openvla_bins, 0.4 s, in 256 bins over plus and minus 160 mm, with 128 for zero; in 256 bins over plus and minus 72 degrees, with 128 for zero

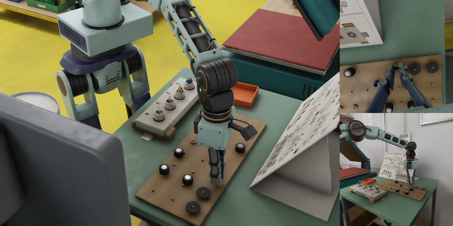R 117 152 1001, 7 81 58, -39 56 -73, 13. Base. Camera 771, -1 -79 -61

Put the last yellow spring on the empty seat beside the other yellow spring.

127 87 100 128 128 128 15 128 128 128
